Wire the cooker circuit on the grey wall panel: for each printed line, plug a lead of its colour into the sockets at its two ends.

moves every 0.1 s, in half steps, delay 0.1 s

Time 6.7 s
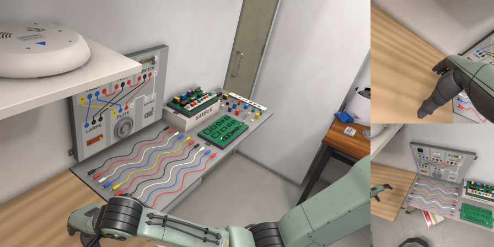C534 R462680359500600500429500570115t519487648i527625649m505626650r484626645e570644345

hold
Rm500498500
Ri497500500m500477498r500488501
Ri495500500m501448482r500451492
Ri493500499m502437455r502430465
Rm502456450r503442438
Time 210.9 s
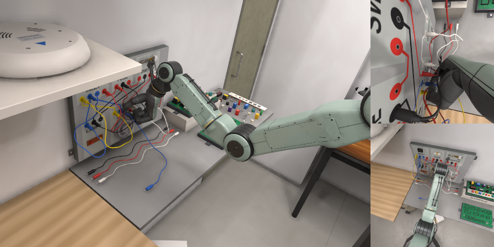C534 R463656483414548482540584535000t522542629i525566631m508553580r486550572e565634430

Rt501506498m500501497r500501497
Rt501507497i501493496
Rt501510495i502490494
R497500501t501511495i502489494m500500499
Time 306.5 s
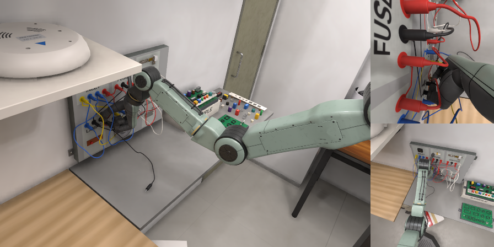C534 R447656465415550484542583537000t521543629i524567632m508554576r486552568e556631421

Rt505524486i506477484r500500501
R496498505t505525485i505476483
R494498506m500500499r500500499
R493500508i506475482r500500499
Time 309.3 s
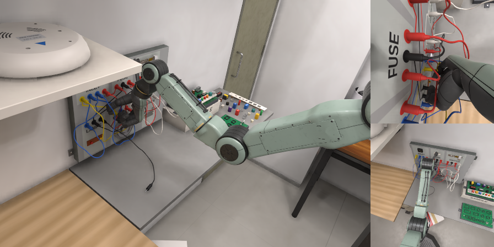C534 R455650470415551484542583537009t522537629i524577631m508553587r486549578e558632423

R591466485517468507500i500501500
R577486470524454510500i500498500
R567498460532446512500t500501500
R562500455536444513500i500498500
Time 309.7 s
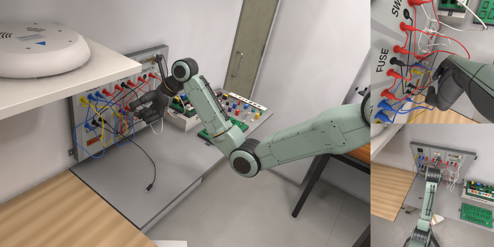C534 R474644465418549469524578558010t522536629i523578630m508552590r486548579e571642422

R561500452538446512500
R559500452540448513500
R559500452542448513500
R557498451544450512500
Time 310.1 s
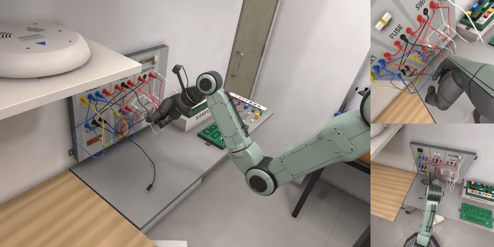C534 R488644455429553453488556582009t522537629i523577630m508552590r486548579e585653415

R555500452545452510500
R546516462542452507500
R534536473539450502500
R517560486537448497500
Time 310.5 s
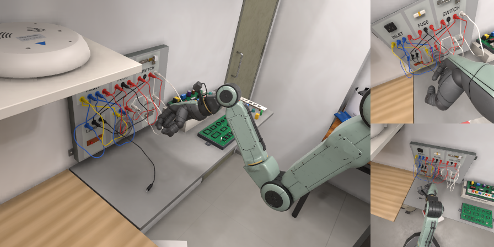C534 R500646445444565449453525584009t522537629i523577630m508552590r486548579e598660407

R505580497533446494500
R499590502532446493500
R499592502529448494500
R500590500528450498500
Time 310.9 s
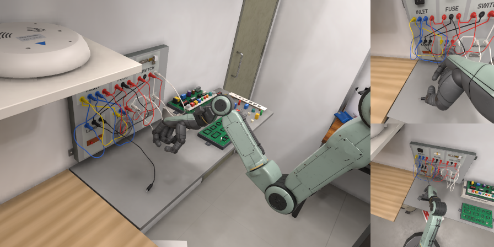C534 R502665444468580449422508562009t522537629i523577630m508552590r486548579e602661405

R502588501527454502500
R502578501516472501500
R502562501506490500500
R500540500
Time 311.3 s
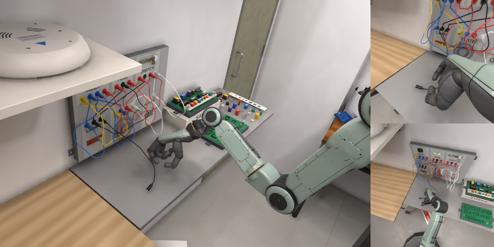C534 R503684445481587455408500539009t522537629i523577630m508552590r486548579e602661406

R500520500
R501508498
hold
hold
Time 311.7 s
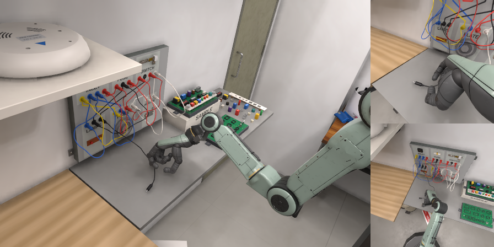C534 R503688444481587455408500539009t522537629i523577630m508552590r486548579e603662405

hold
hold
R488514486
R475530471
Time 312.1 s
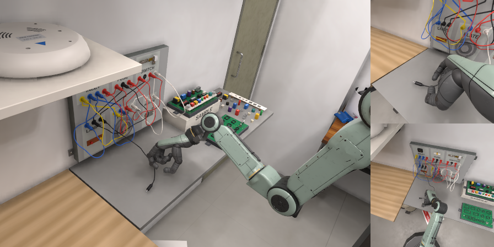C534 R503688444481587455408500539009t522537629i523577630m508552590r486548579e603662404

R472536464502502501500
R471536466
R479534474
R486530483
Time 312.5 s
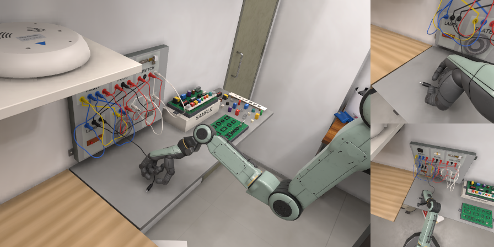C534 R497696436481588456408500539009t522537629i523577630m508552590r486548579e604662401

R494524492
R499516497
hold
hold
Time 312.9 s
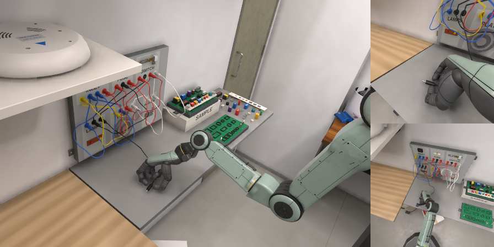C534 R495701435481588456408500540009t522537628i523577630m508552590r486548579e604663400

hold
R503502499t500498500
R505502497t500502500i501496500
Ri501495500
Rt500502501
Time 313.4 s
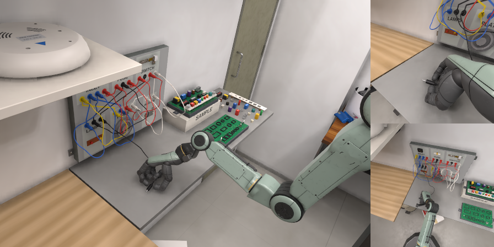C534 R496701434481588456408500540006t523538628i524574630m508552590r486548579e604663400

Rt499502501i500495500
Ri500495500
Rt499503500i500495500
Rt500504500i501495500
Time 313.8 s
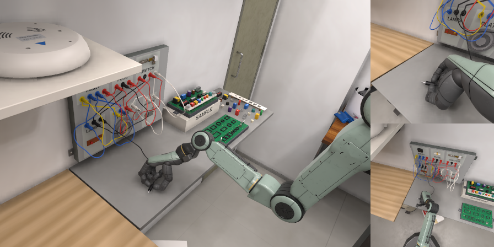C534 R496701434480588456408500540001t523540629i524568631m508552590r486548579e605663399

Rt500499500i500499500
Rt500503499i501497498m500500499r500500499
Rt500506498i501494497m500500496r500500497
Rt500507497i501493496r500500496
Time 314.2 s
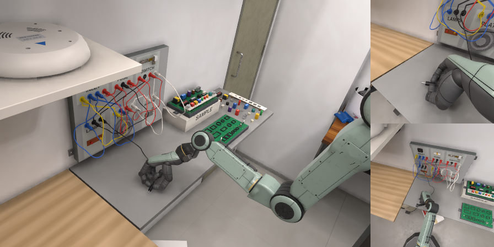C534 R496701434481588456408500540000t523541628i525567630m508552589r486548579e605663399

Rt500507497i501494497m500500496
Ri501494497m500500496r500500497
R500500500m500500496r500500497
R501480503498502499500m500500496r500501497
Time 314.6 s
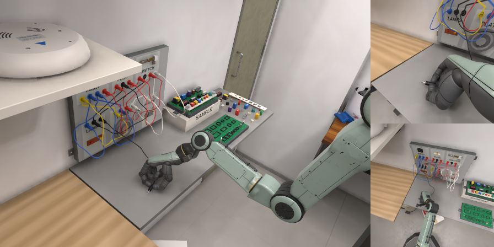C534 R496701434480588456408500540000t523542628i525566630m508552583r486548574e605663399

R504450508494508500500t500505498i501495498m500500496r500501497
R511430524480520502500i501496498m500500496r500501497
R521426540464536501500t500503499i501497499m500501497r500501497
R528426551456544501500t500504498i500496498m500501499r500501498
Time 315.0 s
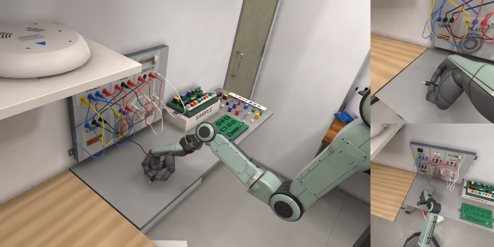C534 R498689438475582449414504550000t523542629i525566631m508552578r486550570e605663401

R529424553451546501500t500505498r500501499
R529424553451546503500i501495498m500501499r500501499
R530424551451544503500t500506497i501494497
R531422549451544501500r500501499
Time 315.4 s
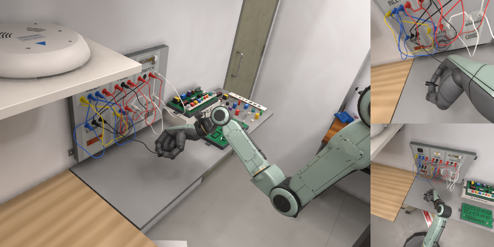C534 R503671449453560436436527572000t522542629i525566631m508554577r486551568e606662404

R528420551451544501500t501507497m500500499
R528420551451544503500
R529420549451544503500
R524424551449542501500
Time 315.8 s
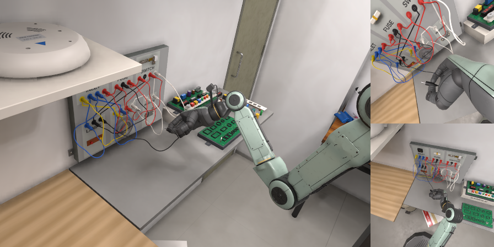C534 R509652461429535438462555574000t522542629i525566631m508554576r486552568e606661410

R516430555446538500500
R500440559442534497500
R483454562442530492500
R469466566440528490500
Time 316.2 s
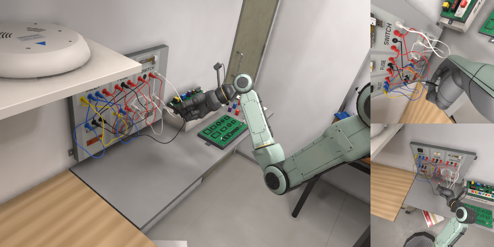C534 R510637474414513451483583553000t522542629i525566631m508554576r486552568e603657420

R460472567440524485500
R457476570441522481500
R455476570443522480500
R448482565457518484500
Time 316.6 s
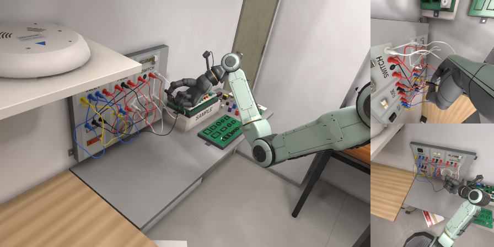C534 R500631490407506464502599511000t522542629i525566631m508554576r486552568e593645438

R442490559476512490500
R444496552489506494500
R451498543
R463500530
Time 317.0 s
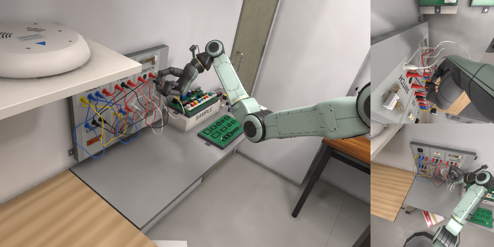C534 R487628502405506469509599493000t522542629i525566631m508554576r486552568e583630450

R480500517
R492500506
Rt500505498i501495498
R500500500t500503499i501497499m500500501
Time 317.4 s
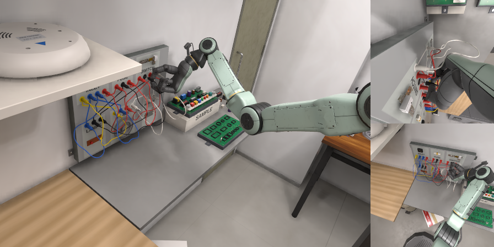C534 R483628505405506470509599493000t522542629i525566631m508554576r486552568e579625453

Rm500499502r500499502
Rm500499503r500499503
Ri500496498m500499503r500499503
hold
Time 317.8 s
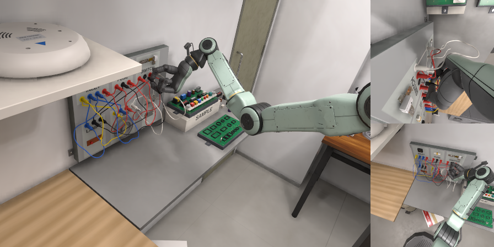C534 R483628506405506470509599493000t522541629i525566631m508553578r486551570e579625453

hold
R497502501
R493506502
R491504503
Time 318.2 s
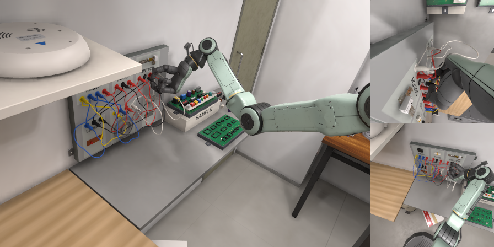C534 R483629506405506470509599494000t522541629i525566631m508553580r486551571e579625453

R492500506
R498498508
R503498509
R504498508
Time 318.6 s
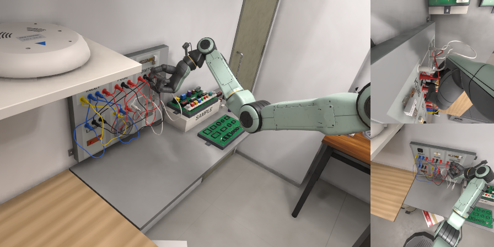C534 R481629507405506470509599494000t522541629i525566631m508553580r486551571e579623454

hold
hold
hold
hold
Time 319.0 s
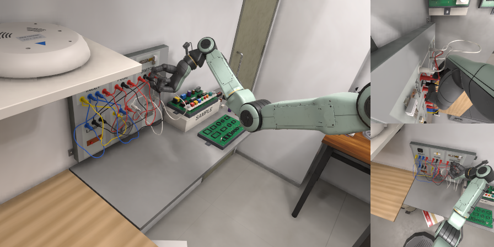C534 R482629508405506470509599494000t522541629i525566631m508553580r486551571e579623455

R497500501t501505498m500500501
Ri501495498m500501499r500500499
R497498501m500501498r500500498
R497500503t501506497i501494496m500501497r500501498
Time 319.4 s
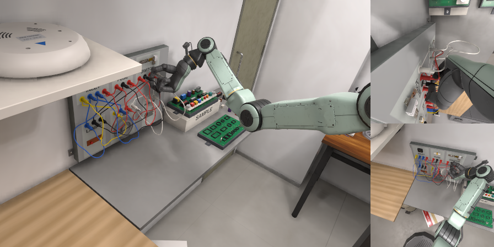C534 R482629508405506470509599494000t522542629i525566631m508553579r486551571e579623455

R497500503t501508497i501493496r500501498
R497500503t501508496i501492495m500500498
R494500505t502509496i502491495r500500499
R492500504t502510495i502490494r500500499
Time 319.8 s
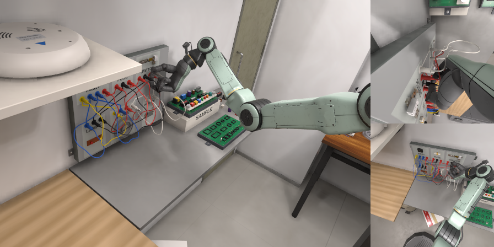C534 R481629508405506470509599494000t522542629i525566631m508554576r486551568e578622455

R492500504t502511495
R492500506
hold
hold
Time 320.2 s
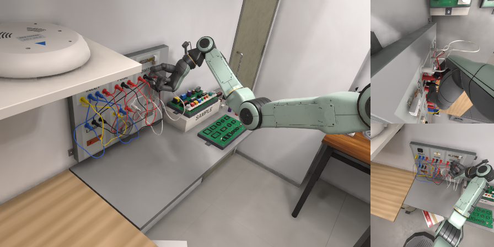C534 R480628509405506470509599494000t521542628i525566631m508554576r486551568e578621455

hold
hold
hold
Rt503513494i503487493
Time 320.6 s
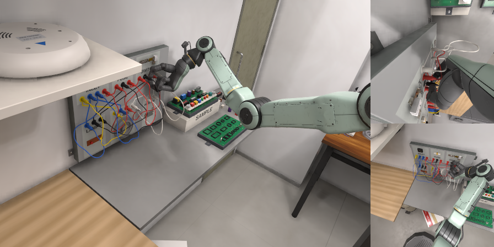C534 R480628509405506470509599494000t521542628i525566631m508554576r486551567e578621455

R497502503t503520489i504480487m500500501r500500501
Rt504525486i503476483
R494500505t505525485i501476482
R494500505t506524486i504476482m500500499r500500499
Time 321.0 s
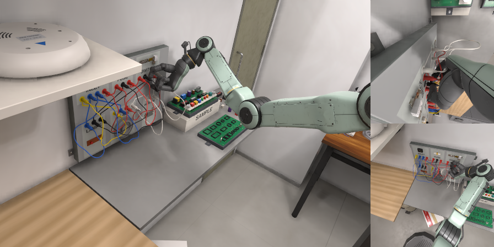C534 R480629509405506470509599494000t519543628i526567633m508554577r486551568e578621456

R492500504
R490502505t507525485i506474480
R489502507
R489502509
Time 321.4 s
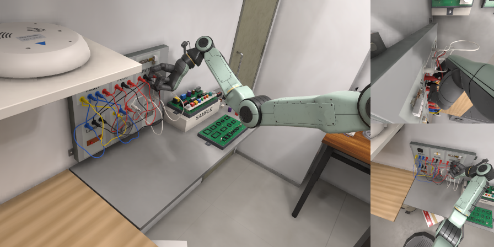C534 R480628509405506470509599494000t519544628i524567633m508554576r486551567e577620456

R486502510
R484502512
R484502512
R483502514
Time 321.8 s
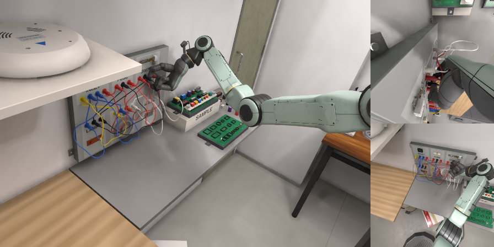C534 R479628510405506470509599494000t518544628i524567633m508554576r486551567e577619457

R481502515
hold
hold
R491504508
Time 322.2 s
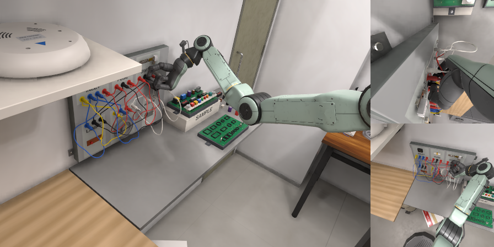C534 R478628510405506470509599493000t518544628i524567633m508554575r486551567e576617457

R497504503
R497504501
hold
hold
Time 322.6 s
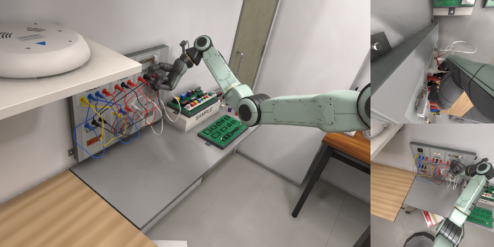C534 R478628510405506470509599494000t518544628i524567633m508554576r486551567e576619457

R499502504t507522490i505477486m500500501r500500501
R505502506t505504508i500495505m500499506r500498505
R518502510t502481518i497520515m500498509r500497508
R536500513t501470517i496532514m500499507r500499507
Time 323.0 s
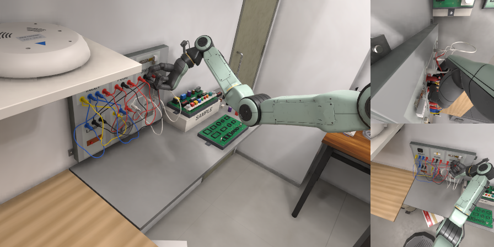C534 R480628511405507470509599494000t520544634i524566638m508553580r486550571e577619457

R563498513508496502500t499466511i496536509m500500505r500499507
R585498510517492507500t499482503i498518502m499501508
R581498490532486512500m499501506
R562500469548480515500m500501502r500500501
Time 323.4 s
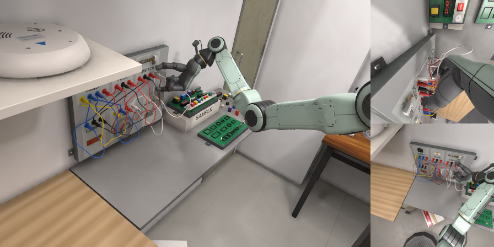C534 R494628514406506467505600503048t519510649i519603650m508552590r486548579e584624457

R551502457555476517500i500499500m500500499
R549502457558474516500
R551502457559474512500
R555500459559476512500
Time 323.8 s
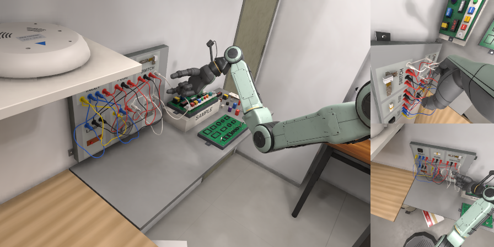C534 R506628504412512454489589544048t519510648i519602650m508552590r486548579e594638448

R554500456560476510500
R552500454561476507500
R550498455561478505500
R550498455561478505500
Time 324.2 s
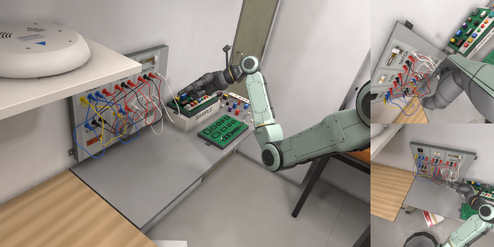C534 R519629495419529449473558577048t519510648i519602650m508552590r486548579e602649437

R552500454561478500500
R552504454559480498500
R545514451556478495500
R536526451553476492500
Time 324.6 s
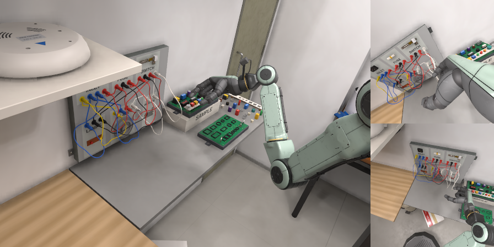C534 R532631485427552456459518589048t519510648i519602650m508552590r486548579e609656425

R530540451549474490500
R528548452546472487500
R528550452545472485500
R528550452543474484500
